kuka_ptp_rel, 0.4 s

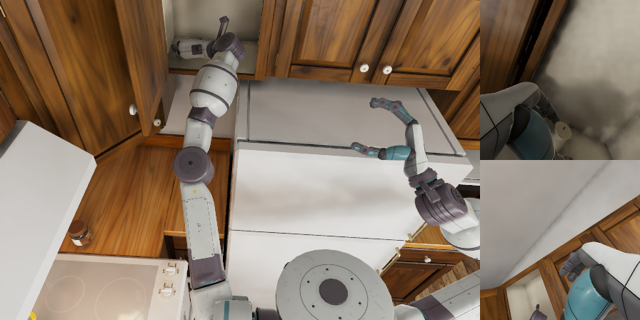R joints 132 68 -52 134 56 -52 119, 426 -124 870, 50 86 -6, 67 -35 65, 100, tips 22 -2 153, 30 119 154, 6 118 154. L joints 131 19 -84 35 28 -92 132, 986 427 739, 81 32 -50, 36 -93 0, 40, tips 22 -16 153, 21 -99 155, 8 -54 93. Torso joints 525. Camera -205 219 1387, 68 -3 -73, 3 -100 7

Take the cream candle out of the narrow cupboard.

R: PTP_REL {A1 0.22, A2 0.04, A3 0.13, A4 0.14, A5 0.19, A6 -0.19, A7 0.05}
R: GRIP(100.7)
L: PTP_REL {A1 0.10, A2 0.53, A3 0.03, A4 1.08, A5 0.01, A6 -0.53, A7 0.20}
L: GRIP(40.1)
